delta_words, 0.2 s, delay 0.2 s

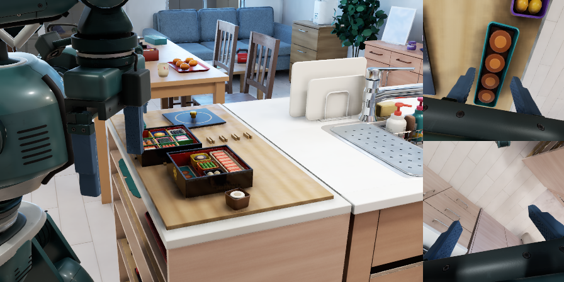R -115 230 514, 0 100 0, 25 0 97, 110. L -269 511 1595, 0 100 0, -95 0 -30, 58. Base. Camera 590, 0 37 93, 100 0 0

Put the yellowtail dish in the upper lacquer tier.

R right 0 L left 1 down 28 away 4 tipaway 0 B500500500
